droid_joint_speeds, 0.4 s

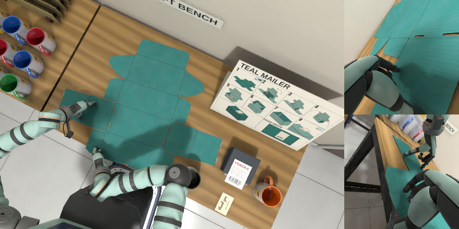R joints 80 18 -97 121 43 -96 123, 317 100 8, 11 9 -99, 78 61 14, 25, tips 13 13 90, 13 66 91, 5 37 63. L joints 31 58 -32 114 64 -70 44, 490 230 10, 0 0 -100, -91 42 0, 63, tips 12 12 103, 13 -90 104, 5 -37 63. Torso joints 202. Base. Camera 478 -181 1090, 10 4 -99, 31 -95 -1

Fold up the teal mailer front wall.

[-0.05, -0.02, -0.04, -0.05, -0.07, 0.02, 0.00, 0.68, 0.000, 0.000, 0.000, 0.000, 0.000, 0.000, 0.000, 0.000, 0.000, 0.00, 0.02, 0.01, 0.03, 0.01, -0.02, 0.03, 0.41, 0.001, -0.003, 0.000, 0.002, 0.003, 0.000, 0.000, 0.000, 0.000, 0.001, 0.000, 0.000, 0.000]
